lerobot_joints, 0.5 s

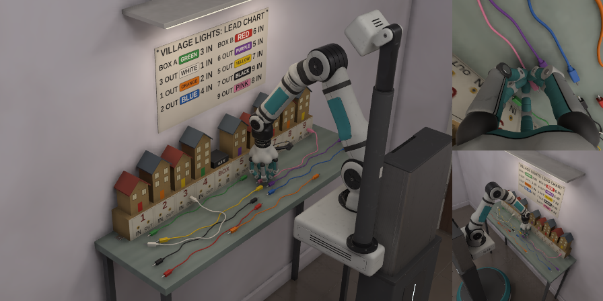R joints 7 26 118 -12 36 -86, 517 -85 879, 0 -12 -99, 2 99 -12, 12, tips 0 -12 144, 8 -3 142, 13 10 145, -11 9 145, -9 -3 142. Torso joints 667. Base. Camera -800 1597 2229, 58 -64 -50, -74 -67 1
{"j1.pos": 6.8, "j2.pos": 26.1, "j3.pos": 117.8, "j4.pos": -12.1, "j5.pos": 36.0, "j6.pos": -85.7, "grip.pos": 8, "thumb_x.pos": 0.0, "thumb_y.pos": -12.4, "thumb_z.pos": 143.6, "index_x.pos": 7.9, "index_y.pos": -2.6, "index_z.pos": 141.9, "middle_x.pos": 12.6, "middle_y.pos": 9.7, "middle_z.pos": 144.7, "ring_x.pos": -10.8, "ring_y.pos": 9.0, "ring_z.pos": 144.6, "little_x.pos": -8.7, "little_y.pos": -3.3, "little_z.pos": 142.1, "t1.pos": 666.5, "forward.pos": 0.0, "left.pos": 0.0, "turn_left.pos": 0.0}

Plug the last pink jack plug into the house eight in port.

{"j1.pos": 6.8, "j2.pos": 22.7, "j3.pos": 117.6, "j4.pos": -11.1, "j5.pos": 39.5, "j6.pos": -86.9, "grip.pos": 0, "thumb_x.pos": 0.0, "thumb_y.pos": -6.1, "thumb_z.pos": 140.8, "index_x.pos": 3.6, "index_y.pos": -1.4, "index_z.pos": 138.5, "middle_x.pos": 1.6, "middle_y.pos": 2.6, "middle_z.pos": 138.4, "ring_x.pos": -0.9, "ring_y.pos": 0.6, "ring_z.pos": 137.5, "little_x.pos": -3.6, "little_y.pos": -1.2, "little_z.pos": 138.7, "t1.pos": 666.5, "forward.pos": 0.0, "left.pos": 0.0, "turn_left.pos": 0.0}
